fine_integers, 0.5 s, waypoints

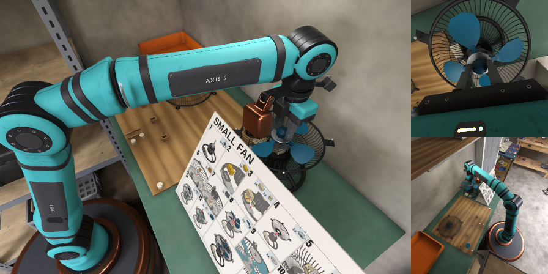R 769 -260 182, 0 0 -100, -7 -100 0, 33. Base. Camera 385 -523 637, 31 59 -74, 86 -51 -5
76919,-26029,18211,-31387,1033,-46,3281,0,0,0

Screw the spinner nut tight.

76834,-26090,18156,-31378,1100,-31,4281,-12,4,0
